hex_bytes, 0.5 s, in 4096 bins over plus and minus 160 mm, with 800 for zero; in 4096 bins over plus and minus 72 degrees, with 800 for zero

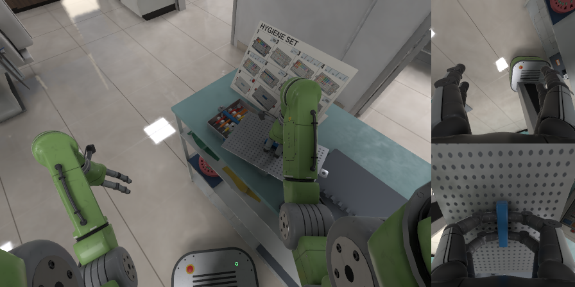R 209 616 376, 0 100 0, 56 0 83, 11, tips 19 -14 130, 18 13 130, -18 13 130, -18 -14 130. L -367 655 244, 0 100 0, 100 0 10, 126, tips 18 74 147, 18 -74 147, -18 -74 147, -18 74 147. Base. Head -6 57. Camera 1559, 0 84 54, 100 0 0

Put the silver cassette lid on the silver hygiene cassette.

B027288027F77F77C5FFF8008008008007FF7EC8008008008008008008057FA7FE800800800000800800800800800800800800800800800800800800800800800
